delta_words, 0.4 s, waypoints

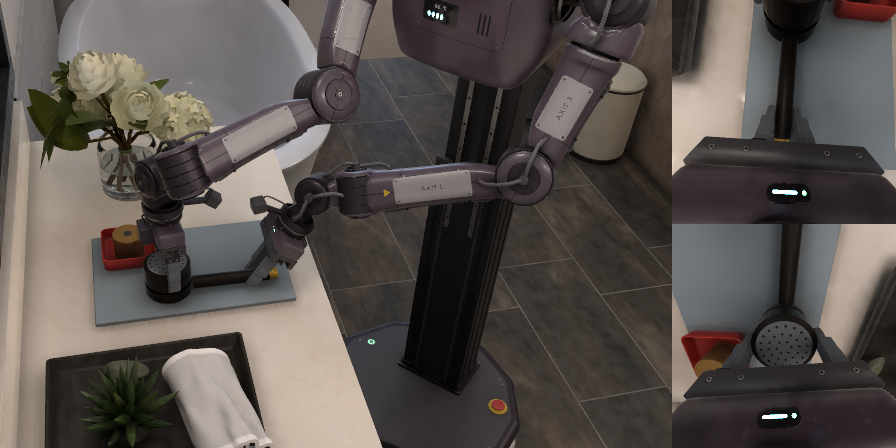R -240 995 1105, 0 100 0, 39 0 -92, 82. L -90 1030 1142, -53 84 -13, -24 -1 97, 24. Base. Camera 1057, 4 62 78, 100 -6 0

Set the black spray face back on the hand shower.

R down 2 cw 21 open 11 L left 1 down 1 tipright 1 close 11 B500500500
